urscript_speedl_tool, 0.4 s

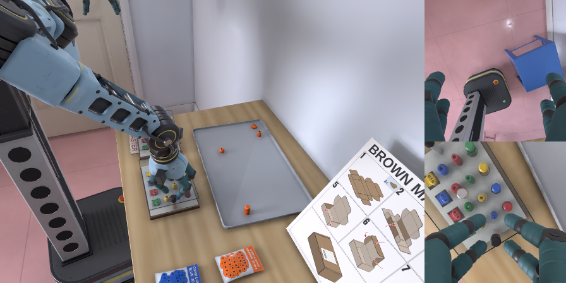R -88 576 505, 6 98 20, 97 -1 -26, 20, tips 19 -18 131, 19 18 131, -19 18 131, -19 -18 131. L -464 413 1332, 0 100 0, 100 0 7, 112, tips 19 66 131, 19 -66 131, -19 -66 131, -19 66 131. Base. Camera 660, 1 65 76, 100 -1 0

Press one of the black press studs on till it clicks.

speedl(in_tool([0.001, 0.007, 0.001, -0.06, -0.14, 0.30]), a=5) # right
rq_move(232) # right
set_thumb([0.000, 0.013, 0.000]) # right
set_index([0.000, -0.013, 0.000]) # right
set_middle([0.000, -0.013, 0.000]) # right
set_ring([0.000, 0.013, 0.000]) # right
speedl(in_tool([0.000, 0.000, 0.000, 0.00, 0.00, 0.00]), a=5) # left
rq_move(0) # left
set_thumb([0.000, 0.000, 0.000]) # left
set_index([0.000, 0.000, 0.000]) # left
set_middle([0.000, 0.000, 0.000]) # left
set_ring([0.000, 0.000, 0.000]) # left
set_base([0.000, 0.000, 0.000])
